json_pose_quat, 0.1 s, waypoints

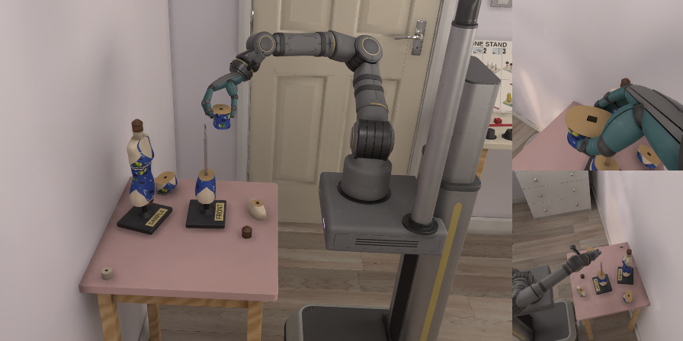R 459 45 1082, -6 62 -78, 100 9 0, 37, tips 12 12 105, 20 61 106, 5 62 105. Base. Camera 343 1286 1627, 1 -87 -50, -100 -3 3
{"arm": {"position": [0.459, 0.045, 1.082], "rotation": [0.243, -0.636, -0.699, -0.221], "gripper": 0.037, "thumb": [0.012, 0.012, 0.105], "index": [0.020, 0.061, 0.106], "middle": [0.005, 0.062, 0.105]}, "base": [0.000, 0.000, 0.000]}

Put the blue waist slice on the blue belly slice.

{"arm": {"position": [0.501, 0.006, 1.074], "rotation": [0.218, -0.697, -0.639, -0.242], "gripper": 0.023, "thumb": [0.013, 0.035, 0.100], "index": [0.019, 0.050, 0.103], "middle": [0.004, 0.050, 0.102]}}
